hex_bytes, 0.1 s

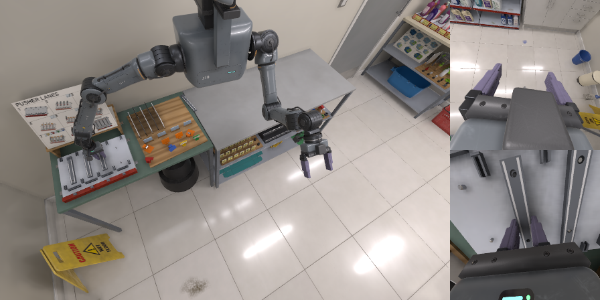R -754 1177 609, 1 100 0, -88 1 -47, 27. L 408 728 330, 27 62 -74, -94 0 -34, 94. Base. Camera 2075, 4 87 50, 100 -4 0

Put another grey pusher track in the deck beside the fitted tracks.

8017FF82F7F980B800FFF800800800800800800000800800800
